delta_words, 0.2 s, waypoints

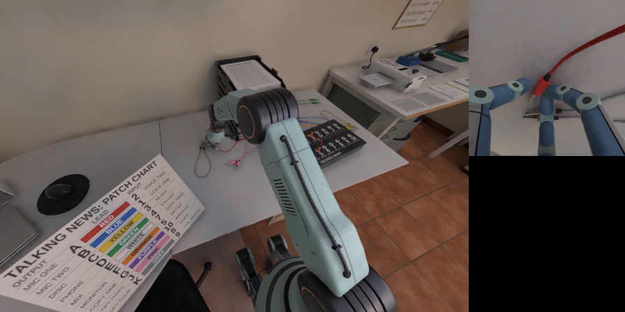R -114 638 574, -20 97 15, -60 0 -80, 16, tips 0 -30 146, 8 4 147, -7 4 147. Base. Camera 1393, 0 79 62, 100 0 0

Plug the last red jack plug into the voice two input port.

R left 1 down 14 near 1 tipaway 0t500500500i499500500m500500500 B500500500
